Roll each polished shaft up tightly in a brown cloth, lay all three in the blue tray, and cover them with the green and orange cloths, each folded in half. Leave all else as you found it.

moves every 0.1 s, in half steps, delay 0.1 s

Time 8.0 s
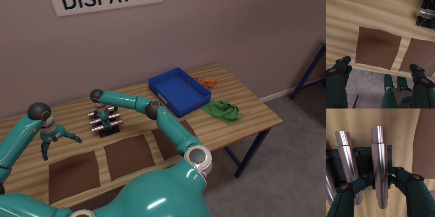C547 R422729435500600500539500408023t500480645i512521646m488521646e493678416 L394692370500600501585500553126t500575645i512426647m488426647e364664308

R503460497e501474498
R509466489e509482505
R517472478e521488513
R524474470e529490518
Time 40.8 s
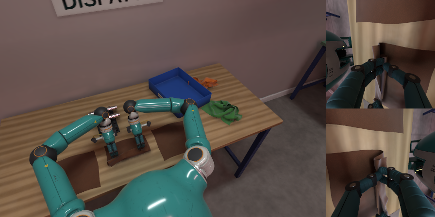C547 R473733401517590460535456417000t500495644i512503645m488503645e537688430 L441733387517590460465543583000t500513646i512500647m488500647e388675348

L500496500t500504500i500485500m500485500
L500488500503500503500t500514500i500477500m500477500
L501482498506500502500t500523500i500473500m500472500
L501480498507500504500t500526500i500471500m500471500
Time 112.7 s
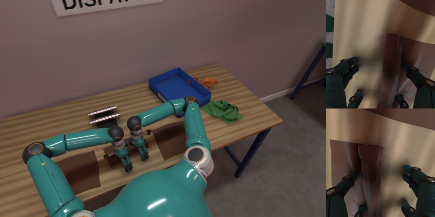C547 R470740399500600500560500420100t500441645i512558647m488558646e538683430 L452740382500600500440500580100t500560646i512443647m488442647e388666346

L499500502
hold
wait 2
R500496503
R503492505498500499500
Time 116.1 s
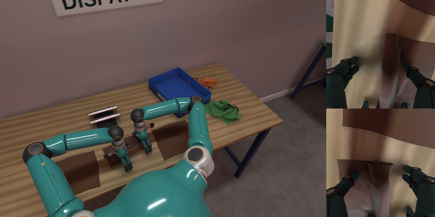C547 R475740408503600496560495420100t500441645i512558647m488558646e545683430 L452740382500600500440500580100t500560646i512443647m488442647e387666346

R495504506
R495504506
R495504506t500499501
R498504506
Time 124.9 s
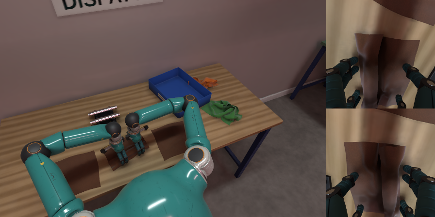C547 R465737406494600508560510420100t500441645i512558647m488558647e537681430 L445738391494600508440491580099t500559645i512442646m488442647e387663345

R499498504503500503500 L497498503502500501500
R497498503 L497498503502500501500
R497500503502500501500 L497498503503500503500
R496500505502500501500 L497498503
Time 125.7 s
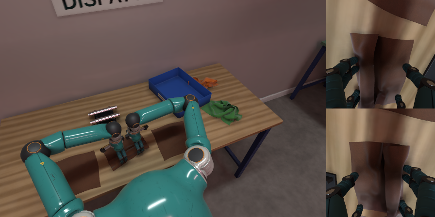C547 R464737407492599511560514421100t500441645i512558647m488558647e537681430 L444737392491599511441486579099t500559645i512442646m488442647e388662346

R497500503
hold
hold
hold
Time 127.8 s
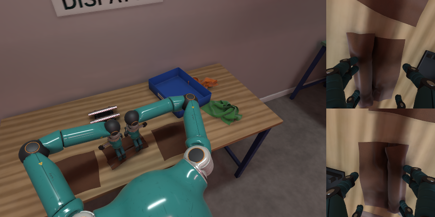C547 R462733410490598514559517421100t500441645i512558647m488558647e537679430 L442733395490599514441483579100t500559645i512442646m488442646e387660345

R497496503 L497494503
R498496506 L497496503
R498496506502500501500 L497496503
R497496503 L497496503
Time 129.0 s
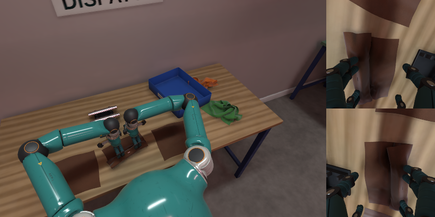C547 R460731412488598516559519422101t500441645i512559647m488558647e536678430 L440731397488598516441480579100t500559645i512442646m488442646e388659344

Ri500499500
R500500500
hold
Ri500499500
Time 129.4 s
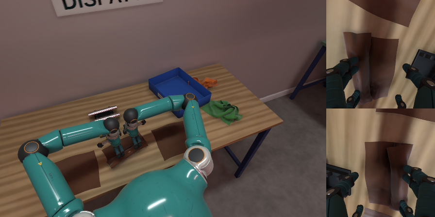C547 R460731412488598516559519422100t500441645i512558647m488558647e536678430 L440731397488598516441480579100t500559645i512442646m488442646e387659344

hold
R499500504 L499500504
R498500506 L498500506
R495500506 L496500505498500499500
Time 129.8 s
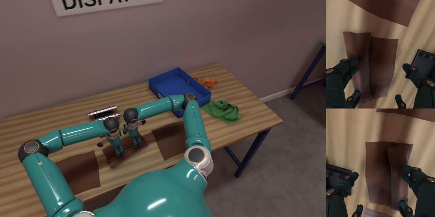C547 R460731413488598516559520422100t500441645i512558647m488558647e536678430 L440731398488598516441480579100t500559645i512442646m488442646e388660344

R495502506498500499500 L495500506
R495500506 L495500506498500499500
R495500506498500499500 L495500506
R495502506 L496500507498500499500
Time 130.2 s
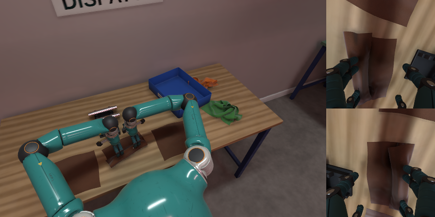C547 R459731414489598515559518421100t500441645i512558647m488558647e535678430 L439731399489598515441482579100t500559645i512442646m488442646e387660344

R493502508498500499500 L495500509
R495502509 L493500508498500499500
R495502509 L493502508
R493502508498500499500 L493502508498500499500
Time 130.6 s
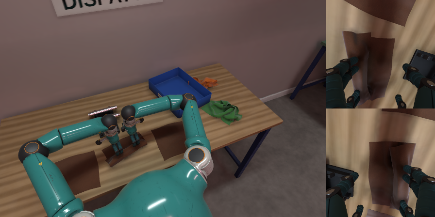C547 R457731416490599514559517421101t500441645i512558646m488558646e534679430 L438731401490599514441483579100t500559645i512442646m488442646e387661344

R493504508 L495502509
R495504509 L495500509498500499500
R495504509500500500500 L493500508498500499500
R494504510 L493502508498500499500
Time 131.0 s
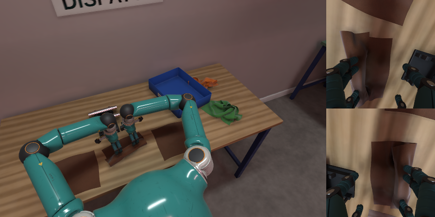C547 R456731417491599512560515421101t500441645i512559646m488559646e533679430 L437732402491599513441485579100t500559645i512442646m488442646e387661345

R494504510500500500500 L493502508498500499500
R494506510500500500500m500498501 L495502509498500499500
R493506508500500500500 L496502507498500499500
R495508506500500500500 L496502507498500499500e505498504
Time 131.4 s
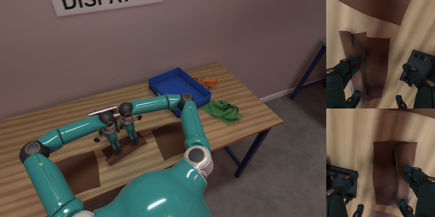C547 R455731419492599510560513421101t500441645i512558646m488559646e532679430 L435732404492599511441486579100t500559645i512442646m488442646e387662345

R496508507500500500500m500498501 L493502508498500499500e505498504
R496508507m500497501 L493502508e502500501
R495508509i500499501 L495502506498500499500
R495510509503500500500m500496501 L496504505
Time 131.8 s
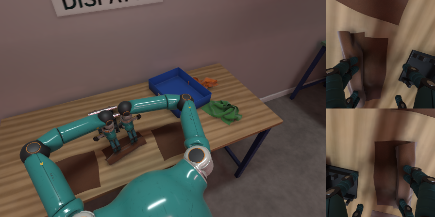C547 R454731420493599509560512421101t500441645i512558647m488559647e531679430 L434732405493599510440488579100t500559645i512442646m488442646e387662345

R496508505501500498500 L498504506
R497502503i500501500m500499500
Ri500501499m500500499
R500500500m500501499
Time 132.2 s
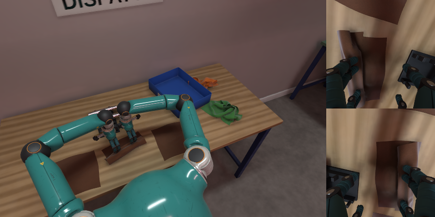C547 R453732421494599509560511421099t500441645i512557647m488556647e530680430 L434733406493599510441488580100t500559645i512442646m488442646e388663346

hold
R500498500502500501500m500502500 L500498500
R501490498506500505500 L498490499505500504500
R503482497511500509500 L501482498511500509500
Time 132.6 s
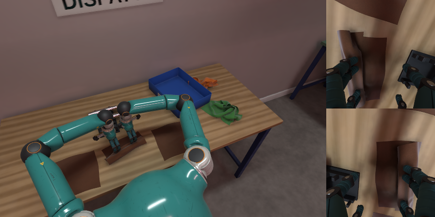C547 R453732421492599511560514421100t500441645i512558646m488558646e531679430 L434732406492599511441486579100t500559645i512442646m488442646e388662345

R504478495512500511500 L504478495514500512500
R504480495514500512500 L505480494515500510500
R504482493516500512500 L504482493516500512500
R505486491516500512500 L504486493516500512500
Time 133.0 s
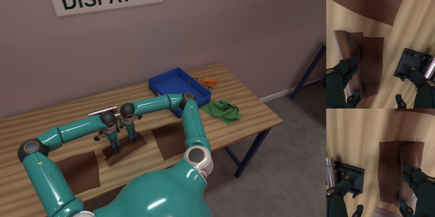C547 R454727420483596522558528423100t500441645i512558646m488558647e535677430 L435728405484596522442472577100t500559645i512442646m488442646e388657344

R508490488511500509500 L506490490511500509500
R510494485505500504500 L510494485505500504500
R513496485e508488499 L515496483502500501500
R515498483 L514498481
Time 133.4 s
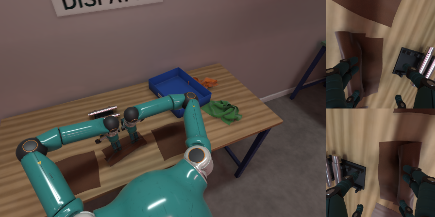C547 R456725418479594527556534425100t500441645i512558646m488558647e537676430 L436726402480594527444466575100t500559645i512442646m488442646e388655343

R516502479500500500500 L516502479
R516506479 L514506481
R513510482 L515510483
R512514484 L513514485
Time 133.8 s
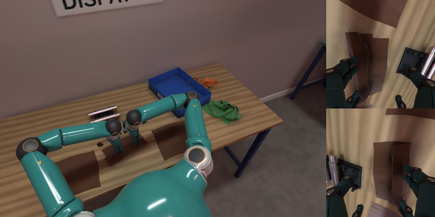C547 R459726414479594528556534425100t500441645i512558646m488558647e538675430 L439727398480594527444466575100t500559645i512442646m488442646e389655344

R509516489 L508516491
R504516495 L504516495
R501516498 L501516498
R500516500 L500516500
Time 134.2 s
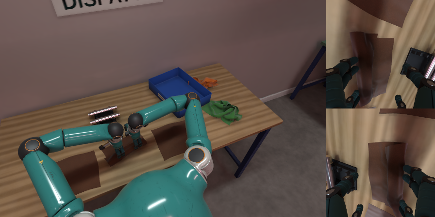C547 R460730412480594527556534425100t500441645i512558646m488558647e539677430 L441730397480594527444466575100t500559645i512442646m488442646e389656345

R497512503 L497512503
R496506505 L496508505
R495504506 L495504506
R495502506 L495502506
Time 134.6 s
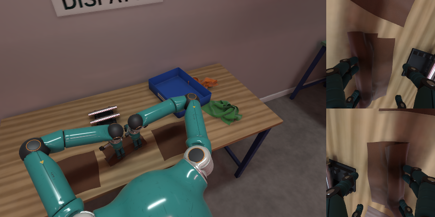C547 R460732413480594527556534425100t500441645i512558646m488558647e538679430 L440732397480594527444466575100t500559645i512442646m488442646e389658345

R495500506 L495500506
R495500506 L495500506
R495498506 L495498506
R495496506 L495496506
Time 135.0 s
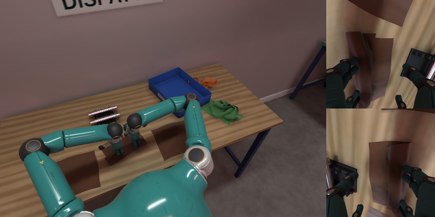C547 R459732414480594527557534425101t500441645i512558646m488558647e538679430 L439732399480594527444466576100t500559645i512442646m488441646e389658345

R495494506 L495494506
R495496506 L495494506
R496496507 L495496509
R495496509 L495496509e501492498
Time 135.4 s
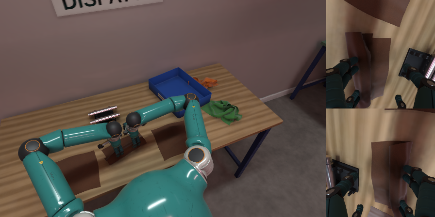C547 R458730415480594527556534425101t500441645i512558646m488558647e538678430 L438731400480594527444466575100t500559645i512442646m488441646e389658345

R493496508 L495496506
R493496508 L495498506
R493496508 L495498509
R493498508 L495498509
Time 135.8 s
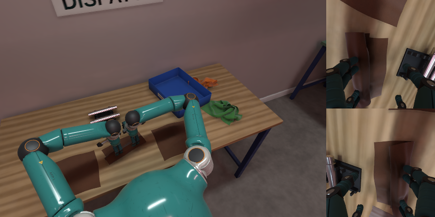C547 R456730417480594527556534425101t500441645i512558646m488558647e537678430 L437730402480594527444466575100t500559645i512442646m488442646e389657344

R495498509 L493496508
R495498509 L493496508
R493498508498500499500 L493498508
R493498508 L495498509
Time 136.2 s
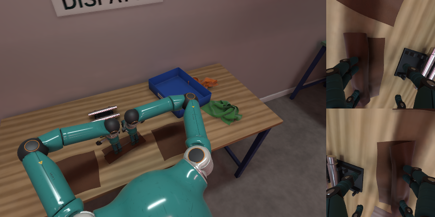C547 R455729419480594527557533425101t500441645i512558646m488558647e536678430 L436730403480594527444466575100t500559645i512442646m488442646e388657344

R495498509 L493498508498500499500
R495498509 L493498508
R493498508 L493500508
R493498508 L495500509
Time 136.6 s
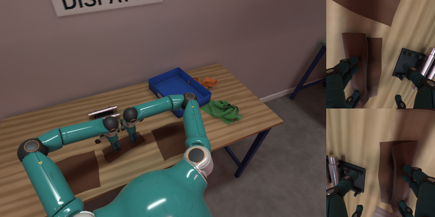C547 R454729420480594526557533425101t500441645i512558646m488558647e536678430 L434729405480594527444467576100t500559645i512442646m488442646e388657344

R493500508 L495498509
R493500508 L493498508
R493500508 L493500508
R493500508 L493500508
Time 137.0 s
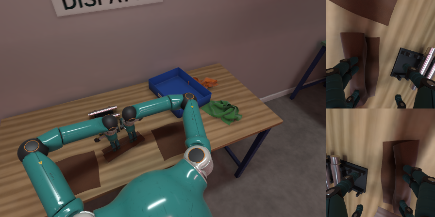C547 R453728422480594526557533425101t500441645i512558646m488558647e535678430 L433729407480594527444467576100t500559645i512442646m488442646e388658344

R494500510 L495500509
R494500510m500499500 L495500509
R495502509 L493500508
R493502508 L493500508
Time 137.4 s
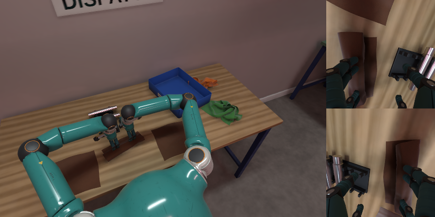C547 R451728424480594526557533425101t500441645i512558646m488558646e534678430 L432729409480594526444467576100t500559645i512442646m488442646e388658344

R493502508 L493500508
R495502509 L495500509
R495502509 L495500509
R495504509i500500501m500499501 L493500508
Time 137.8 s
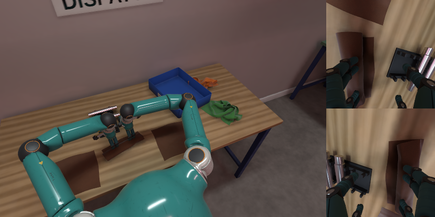C547 R450728426480595526557532424100t500441645i512558646m488558646e533678430 L430729410480594527444467576100t500559645i512442646m488442646e388659345

R495504509 L493502508
R495506509 L493502508
R495506509500500500500 L496502507498500499500
R496508507 L496502507
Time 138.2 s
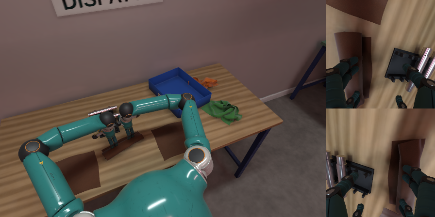C547 R449728427480595526557532424100t500441645i512557647m488557647e533678430 L429729412480594526443467576100t500559645i512442646m488442646e388659345

R495508506 L495502506
R495508506 L495502506
R496508507i500502500 L495502506
R496508507m500501499 L496502507
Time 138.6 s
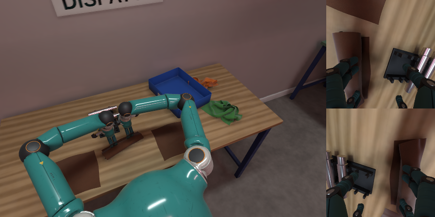C547 R448729429481595525557532424099t500441645i512557647m488556647e532678430 L428730413481595526443468576099t500559645i512442646m488442646e388660345

Rm500502499
Ri500502499
Ri500502499m500501500
hold
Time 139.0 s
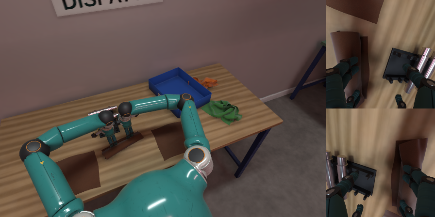C547 R447729429480595526557532424100t500441645i512558647m488558646e532679430 L428730414481595526443468576099t500559645i512442646m488442646e388660345

hold
Ri500501500
R500498500i500500499 L500498500
R501490498498500499500i500499500 L501490496498500499500
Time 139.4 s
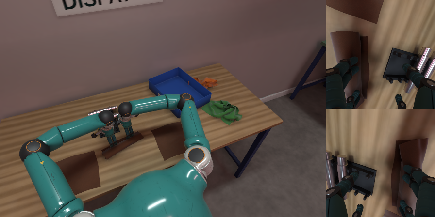C547 R448729429480595526557532424101t500441645i512559646m488558647e532679430 L428730414481595526443468576099t500559645i512442646m488442646e388660345

R504482495497500497500 L502482494497500497500
R505484491494500495500 L507484492494500495500
R508492491492500493500 L508492491492500493500
R509498487492500493500 L511498488491500495500
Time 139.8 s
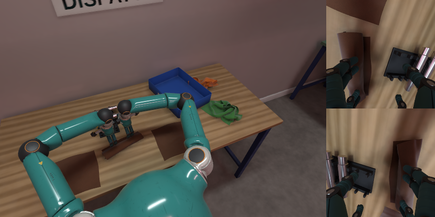C547 R449726427483596522558527423100t500441645i512558646m488558647e531677430 L429727412484596522442473577099t500559645i512442646m488442646e388659345

R514502481492500493500 L513502482491500495500
R518504476491500492500 L518504476490500494500
R520504475488500492500 L518504473489500491500
R520504475488500492500 L520504475489500491500
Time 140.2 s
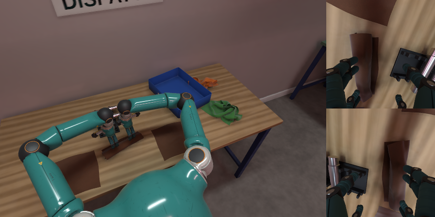C547 R452727423488598516559520422100t500441645i512558646m488558647e531677430 L432727408488598516442480579099t500559645i512442646m488442646e388659345

R518506476489500491500 L518506476488500492500e500500500
R516506479489500491500e500496500 L517506478488500492500e502498501
R513506482488500492500 L513506482489500491500
R512506486488502492500 L510506485489500491500
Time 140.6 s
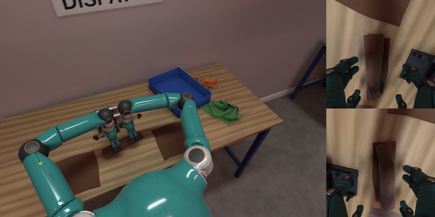C547 R456728417495600507560509421100t500441645i512558646m488558647e532677430 L437729402495600507440491580099t500559645i512442646m488442646e388660344

R509510487489500491500 L509508489488500492500
R506510490491500492500 L508510491490500494500
R507512492490500494500 L508512491491500492500
R507514492490500494500 L508514491489500491500
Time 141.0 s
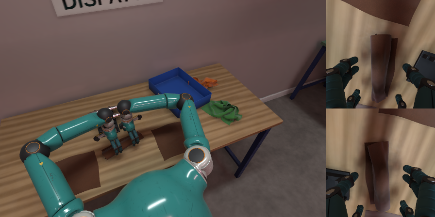C547 R458730415500600499560499420100t500441645i512558646m488558647e531678430 L439731400501600499440501580099t500559645i512442646m488442646e387662345

R507514492491500492500 L507514492490500494500
R505516494492500493500 L505516494491500495500
R504518493494500495500 L504518493495500496500
R504520493495500496500 L502520494497500497500
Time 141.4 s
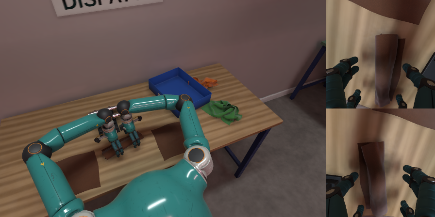C547 R459734413505600493560492420100t500441645i512558646m488558647e530681430 L440734398505600493440509580099t500559645i512442646m488442646e387666346

R504520495 L502518494497500497500
R504514495 L504514495
R505504494 L505506494
R507498492 L507500492
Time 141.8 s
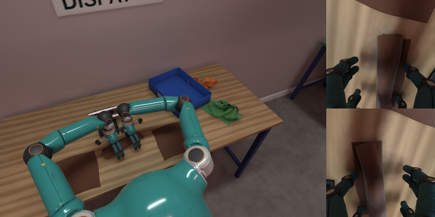C547 R460736412506600492560490421100t500441645i512558646m488558647e530682430 L441737397506599492440510580099t500559645i512442646m488442646e387667346

R507498492 L505500491
R507500492 L505500491
R505502491 L505500494
R505500491 L507500492
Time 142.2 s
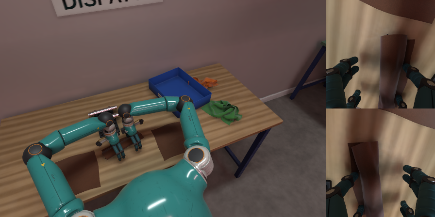C547 R462736410506600493560491420100t500441645i512558646m488558647e531682430 L442737395506599492440510580099t500559645i512442646m488442646e387667346

R507500492 L508500491
R508500491 L505500491
R506500490 L507500492
R505500491 L507500492
